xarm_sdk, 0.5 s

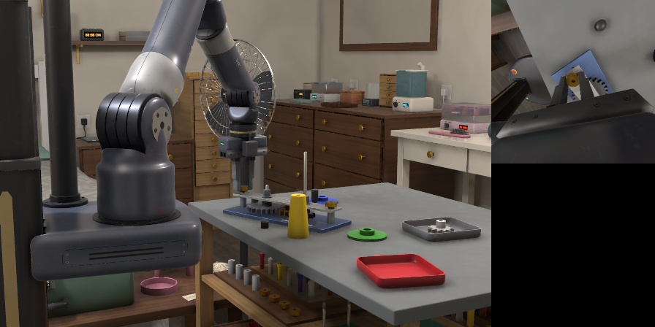R 376 345 66, 0 1 -100, 98 21 0, 23. Base. Camera -139 -1289 389, 30 94 -16, 95 -30 -1
arm.set_servo_cartesian([376.2, 345.2, 65.5, 180.0, -0.3, 102.0])
arm.set_gripper_position(177)
base.move(0.0, 0.0, 0.0)

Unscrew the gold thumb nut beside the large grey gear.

arm.set_servo_cartesian([376.2, 345.0, 65.8, 179.5, 0.1, 165.8])
arm.set_gripper_position(0)
base.move(0.1, 0.0, 0.0)
